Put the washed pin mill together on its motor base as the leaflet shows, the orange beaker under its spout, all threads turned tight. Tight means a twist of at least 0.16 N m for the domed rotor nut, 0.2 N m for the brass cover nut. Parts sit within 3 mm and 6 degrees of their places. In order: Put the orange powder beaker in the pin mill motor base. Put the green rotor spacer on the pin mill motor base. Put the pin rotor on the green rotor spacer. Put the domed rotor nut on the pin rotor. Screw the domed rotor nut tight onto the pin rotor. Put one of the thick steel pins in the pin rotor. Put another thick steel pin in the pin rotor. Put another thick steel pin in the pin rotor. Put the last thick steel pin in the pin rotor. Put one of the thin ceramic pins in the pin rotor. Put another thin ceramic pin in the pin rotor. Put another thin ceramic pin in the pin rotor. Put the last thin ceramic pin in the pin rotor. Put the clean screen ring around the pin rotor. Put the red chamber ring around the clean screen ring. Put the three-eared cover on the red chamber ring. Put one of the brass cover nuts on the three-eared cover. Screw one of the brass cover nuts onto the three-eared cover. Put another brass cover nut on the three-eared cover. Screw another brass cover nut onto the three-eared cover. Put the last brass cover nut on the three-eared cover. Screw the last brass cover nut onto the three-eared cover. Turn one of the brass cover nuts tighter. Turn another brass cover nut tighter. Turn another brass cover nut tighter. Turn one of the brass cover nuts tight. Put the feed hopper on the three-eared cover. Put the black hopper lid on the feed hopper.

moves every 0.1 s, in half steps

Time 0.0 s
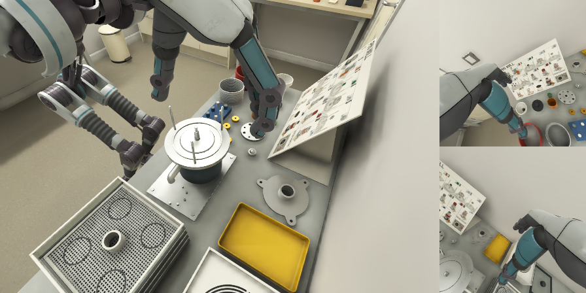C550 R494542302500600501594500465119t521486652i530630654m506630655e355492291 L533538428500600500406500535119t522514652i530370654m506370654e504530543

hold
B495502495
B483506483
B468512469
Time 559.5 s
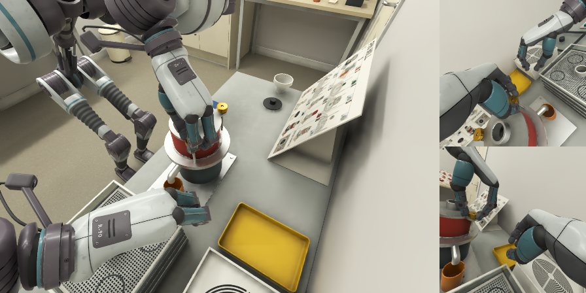C550 R482590283536587533589458516015t521540653i530576654m506575654e333544290 L483579321500600499430500572017t522462653i534425655m509424654e496547450

L500498500500502500500t504464485
L500498500500512500500t503464485i496519493m499517492
L500498500500524500500
L503498501500542500500
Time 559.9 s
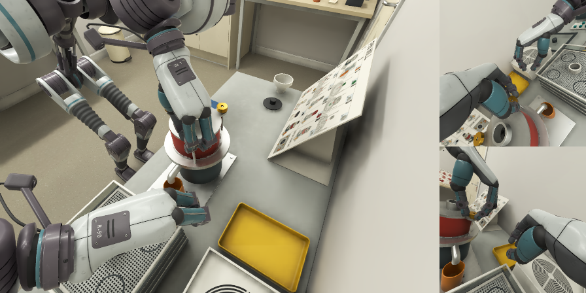C550 R481590283536587533589458516015t521540653i530576654m506575654e333544290 L482579320500600500440500580012t524459652i534430654m507424654e497548451

L503500501500556500500
L505500502500562500500t499467486i497514494m500519491
L505500502498562501500
L505500502498562501500
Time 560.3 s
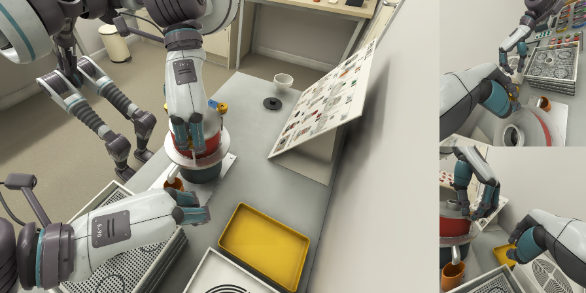C550 R481590283536587533589458516015t521540653i530576654m506575654e333544290 L482579321500600500474500596010t527458652i534430653m507424654e499554455

L504500500500562500500
L504500500501564502500t493469486
L503500501501564502500
L503500501500564500500t488470487m501516492
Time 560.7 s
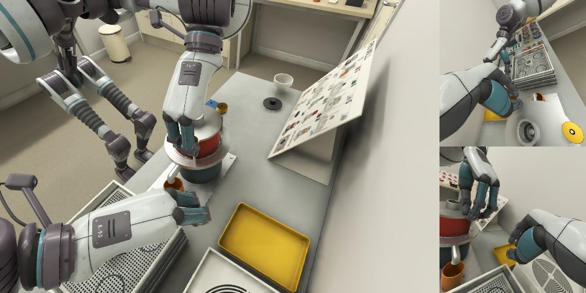C550 R482590283536587533589458516015t521540653i530576654m506575654e333544290 L482579321500600499523501597005t534454651i533431653m507426653e498559453

L503500501500562500500
L511500500500548500500t493474489i498512496m500517493
L508502499501532502500
L507506501501522502500
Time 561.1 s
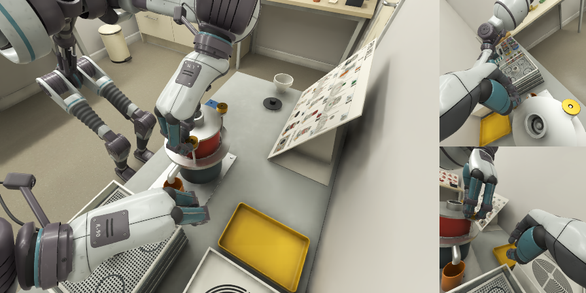C550 R481590283536587533589458516015t521540653i530576654m506575654e333544290 L481578321499600499552501585000t534447649i534433653m508428654e495562447

L505506502500520500500t492475489i496516494m500518492
L505506502500520500500
L504506500502524499500i496517493m499519491
L507508501502538499500t493474487i497518492
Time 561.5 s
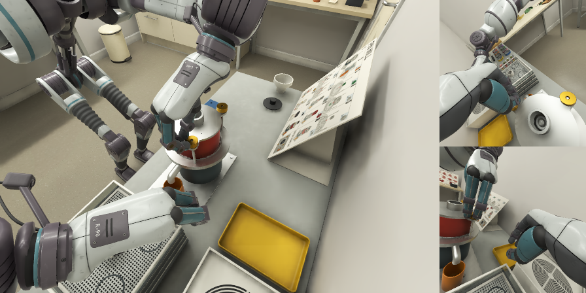C550 R481589283536587533589457516015t521540653i530576654m506575654e333544290 L480577321499600499566501575000t533446650i532432654m510431653e493562443

L509508501499552498500i498519492
L508506499500562500500
L508506499502562499500t493475488
L508506499502540499500i495519492m499512494
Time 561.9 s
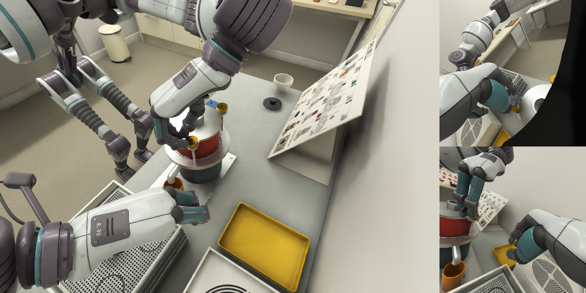C550 R481589284536587533589458516015t521540653i530576654m506575654e333544290 L479577321498600499591502542000t535445649i536432655m509437651e485560432

Lt492475488i494520492
hold
hold
L504502498500500500500
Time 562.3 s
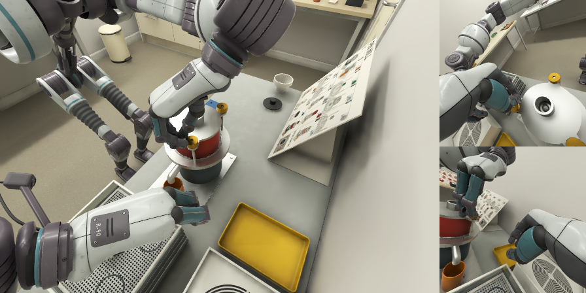C550 R481589283536587533589457516015t521540653i530576654m506575654e333544290 L479577321499600499592502539000t535444650i535431655m509437651e484559429

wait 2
L507504501
Lt497477489
L509506501502498499500t495485493i496515494m499504497
L513508501501496497500t491506500i499497499m500490501e506492508
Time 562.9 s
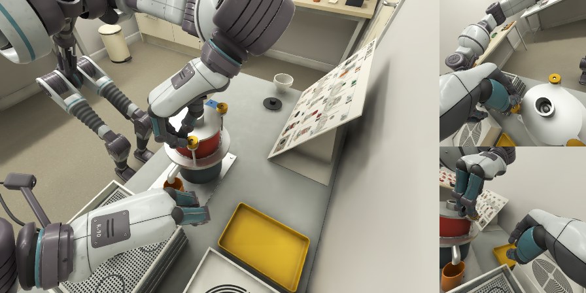C550 R481590283536587533589458516015t521540653i530576654m506575654e333544290 L479577320498600499592502540000t534444650i534431655m509438651e484559429

L513510501501494497500t488525503i500485500m501483502e510488513
L513508499500492500500t487530504i501486501m500477504e511488515
L512508497500492500500t485534505i500488500
L514510496500492500500t483535505
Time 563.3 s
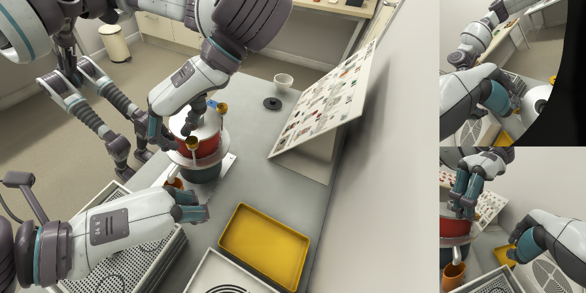C550 R481589284536587533589457516015t521540653i530576654m506575654e333544290 L479576321499600499590501544016t533452649i534416656m509416654e486556432

L514514498500494500500t481535504
L518516497500494500500t479535504
L520516496499494498500t477536503
L507508497500494500500t494504500i500501500
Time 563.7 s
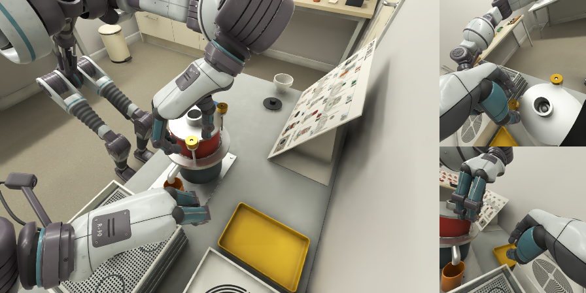C550 R482590283536587533589458516015t521540653i530576654m506575654e333544290 L481578321499600499587501549053t513487653i534413655m509414654e487557433

L498498501500494500500t507486500
L494496502500494500500t510482500
Lt507488500
hold
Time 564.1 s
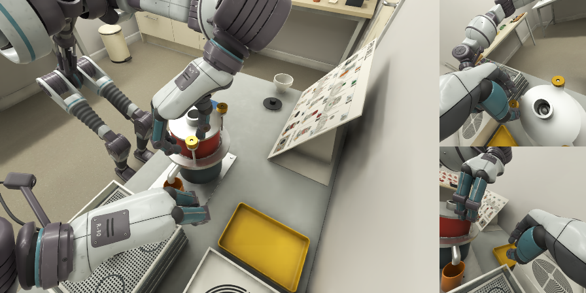C550 R481589283536587533589458516015t521540653i530576654m506575654e333544290 L480578321499600500585501552038t520473653i534414655m509414654e488558434

Lt501497500
hold
L500500500t500497500
L507502501499490498500
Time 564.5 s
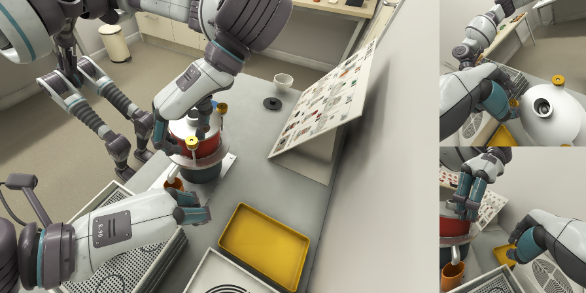C550 R482590283536587533589458516015t521540653i530576654m506575654e333544290 L481578321499600500585501552037t521471653i534414655m509414654e488558434

L516504502499476498500
L514502503500452500500e532506554
L508502503500430500500t500501500e541504572
L501500502498416501500t500501500
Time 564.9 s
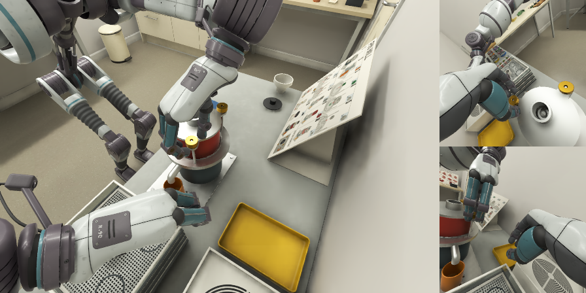C550 R482590283536587533589458516015t521540653i530576654m506575654e333544290 L483579321500600500564500576035t521469653i534414655m509414654e493558444

L498500501498412501500
L498500501497414499500e528474560
L497498499497416499500
L497498499497416499500
